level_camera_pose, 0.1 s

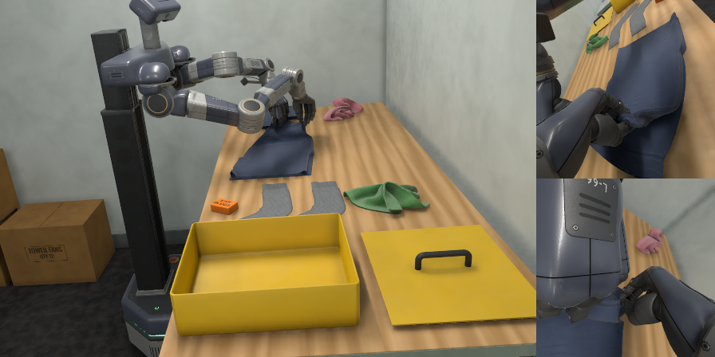R 91 554 1952, 0 100 0, 39 0 92, 0, tips 16 51 119, 21 60 126, 3 57 125, -13 51 122, -28 54 109. L -16 553 1961, 0 100 0, -36 0 93, 0, tips 12 -51 119, 23 -58 126, 3 -58 126, -12 -51 122, -28 -53 109. Base. Camera 639, -3 38 93, 100 8 0
R523638738500600500539500592000t500500500i500500500m500500500r500500500l500500500 L496638740500600500464500593000t500500500i500500500m500500500r500500500l500500500 B500500500

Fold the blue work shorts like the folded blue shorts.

R523641741500600500539500592000t505525483i499474488m501488494 L496641743500600500462500593000t508473482i497526488m502514493
